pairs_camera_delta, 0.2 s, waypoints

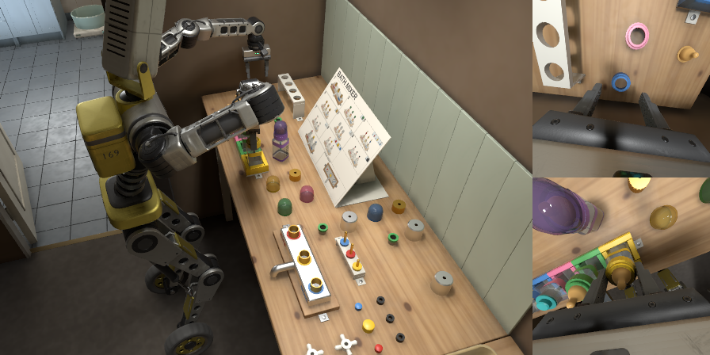R -44 -125 1508, 3 72 69, 6 69 -72, 48. L -38 -439 1853, 3 75 67, -98 14 -12, 66. Base. Camera 1076, -3 -72 -69

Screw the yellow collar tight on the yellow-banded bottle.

R: position x=+1 y=+1 z=+0 rotation rx=+0.7 ry=+20.9 rz=+20.1 grip=-4 | L: position x=-4 y=+15 z=+29 rotation rx=+1.9 ry=-5.9 rz=-5.5 | base forward=+0 left=+0 turn_left=+0.0
